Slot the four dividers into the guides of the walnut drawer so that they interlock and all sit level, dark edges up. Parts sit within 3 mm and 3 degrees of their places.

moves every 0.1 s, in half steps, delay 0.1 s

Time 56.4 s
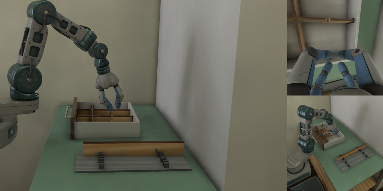C511 R472595663530594514577484438029t500477657i524500657m500524657r477500657e400495623

R548500402497500491500
R548500402490502499500
R550500402486502504500
R550500402487502509500
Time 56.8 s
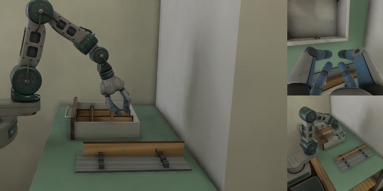C511 R482595642538592513575477438029t500477657i524500657m500524657r477500657e402495613

R550500402489502509500
R550500402491502508500
R548506402
R548514402499500498500
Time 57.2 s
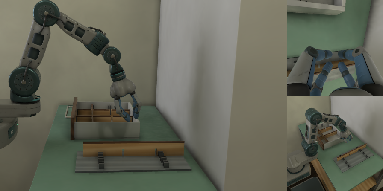C511 R492595623533594505576477439029t500477657i524500657m500524657r477500657e411497606

R543526411
R534538429
R521540456501502498500
R510534480
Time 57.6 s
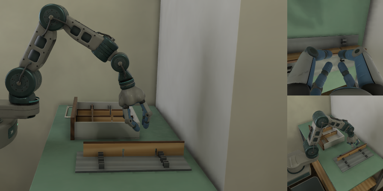C511 R501600603533594504576476440029t500477657i524500657m500524657r477500657e420500597

R504518495501500498500
R500506500
hold
hold
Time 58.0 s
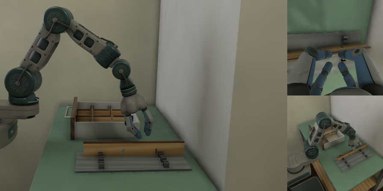C511 R504606598534594505576476439029t500477657i524500657m500524657r477500657e423502595

hold
hold
R500514500t500501500i498500499m500498499r503500499
R500530500t500506498i490500496m500490496r510500496
R500538500t500502500i497500499m500496499r504500499
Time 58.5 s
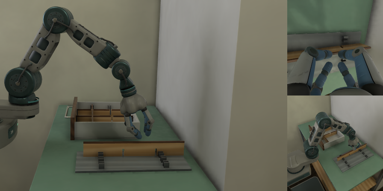C511 R504607598534594505576476439028t500477657i524500657m500524657r477500657e424502595

R499538502t500506497i490500496m500490496r511500495
R499532502t500499501i501500501m500502501r499500501
R500526500t500504498i495500498m500495498r506500498
R498514499
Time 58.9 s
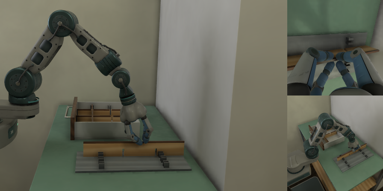C511 R504615599534594505576476439015t500482655i516500654m500516654r485500654e428505596

Rt500497502i505500503m500505503r493500503
Rt500495503i507500504m500507504r491500504
Rt500495503i507500504m500508504r490500504
Rt500498501i503500502m500504502r496500502
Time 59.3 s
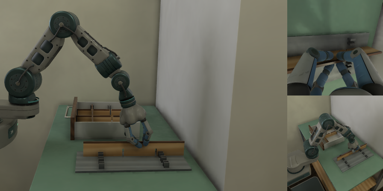C511 R503616598534594505576476439018t500481656i518500656m500517655r483500656e429506595

R500492500i500500499m500501500r499500500
R500480500i499500499r501500499
R500468500t500501499
R502458501
